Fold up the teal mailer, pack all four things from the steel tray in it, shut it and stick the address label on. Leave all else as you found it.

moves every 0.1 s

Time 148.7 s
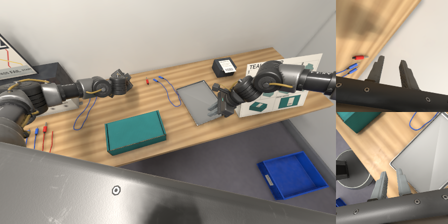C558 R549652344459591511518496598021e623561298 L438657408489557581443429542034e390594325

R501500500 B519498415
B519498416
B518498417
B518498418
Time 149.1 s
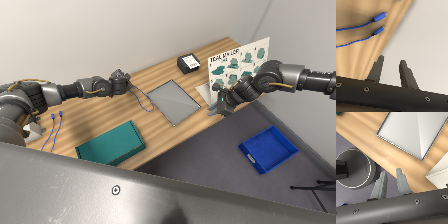C558 R549652344459591511518497598021e620561300 L438657408489557581443429542034e387594321

B517498424
B516499428
B515499434
L498499499 B514499437
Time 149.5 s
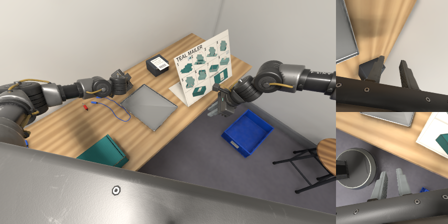C558 R549652344459591511518497598021e620561300 L437657408489557581443429542034e386594321

R499500499 B512499443
B511499450
B509499459
R499499500 L499500499 B508499465
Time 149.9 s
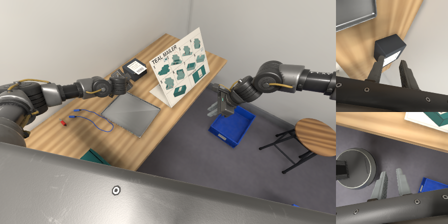C558 R549652344459591511518497598021e620561301 L437656408489557581444429542034e386594321

R498499500 L498500499 B506499473
B504499481
B502499491
R499499500 L498499499
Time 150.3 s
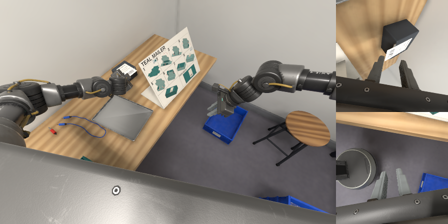C558 R549652344459591511518497598021e620561301 L437657408489557581443429542034e386594320

hold
R499500500
hold
hold
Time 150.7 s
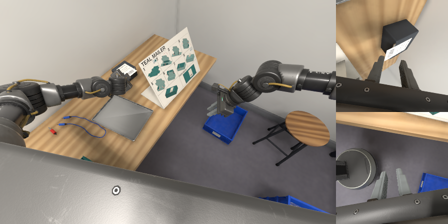C558 R549652344459591511518496598021e620562301 L437656408489557581443429542034e386594321

hold
hold
hold
L503510511 B500500500
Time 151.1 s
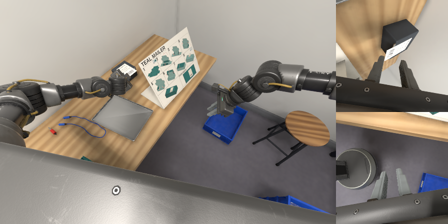C558 R549652344459591511518496598021e620562301 L437657408489557581443429542034e386594321

L507520522500501500500
L510522528
L508517529
L505512528
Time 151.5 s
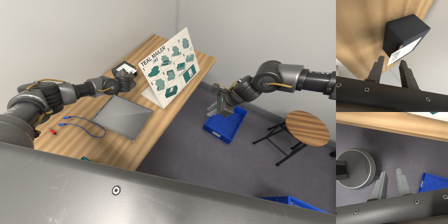C558 R548652344459591511518497598021e620561301 L440664418490557581444429543034e396597324

L501508526
L497506522
L495505518
L496501512
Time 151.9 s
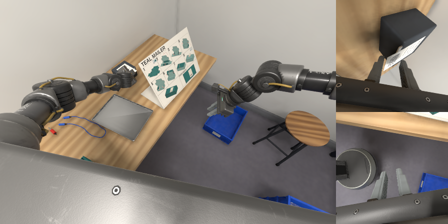C558 R549652344459591511518496598021e620562301 L439668428490557581444429543034e405599328

L499494504500500500488
L500490500
L500488499
L500492499
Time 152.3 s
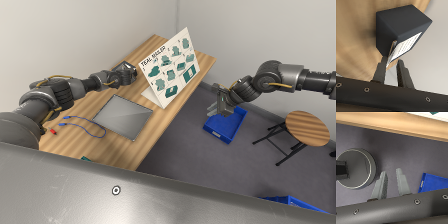C558 R549652344459591511518496598021e620562301 L439664429490557581444429543022e404598328

hold
hold
L500500500500500500478
hold
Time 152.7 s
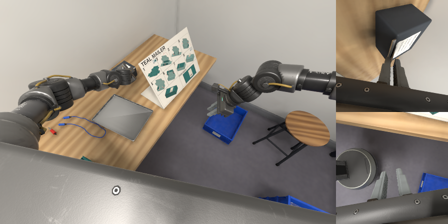C558 R548652344459591511518497598021e620562301 L439664429490557581444429543001e403597328

hold
hold
hold
hold
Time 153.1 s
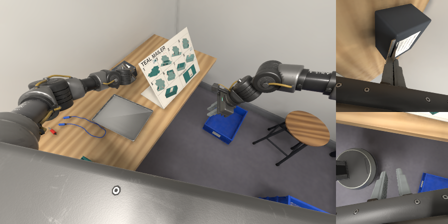C558 R549652344459591511518497598021e620562301 L439664429490557581444429543000e403597328

L496486503e493490503
L491471506e486483504
L487460508e482479503
L488463502500501500500
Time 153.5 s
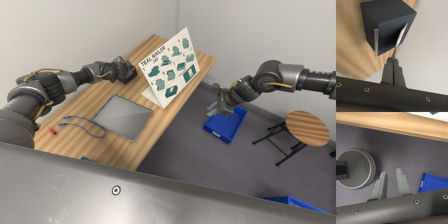C558 R548652344459591511518497598021e620561301 L435652431490557581444429543000e399592329

L490468484501504500500
L492478461502507500500
L495487445503508501500
L497493438503509501500e455490469
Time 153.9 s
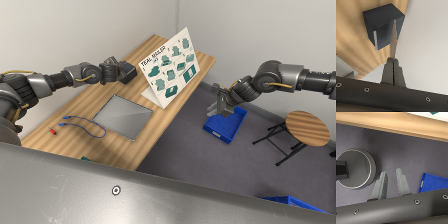C558 R548652344459591511518497598021e620561301 L433644418496555583448428546000e382587321

L499496435502510501500e459490468
L501498435502510501500e464491468
L506499435503511501500e470495469
L512498436504513501500e477500472
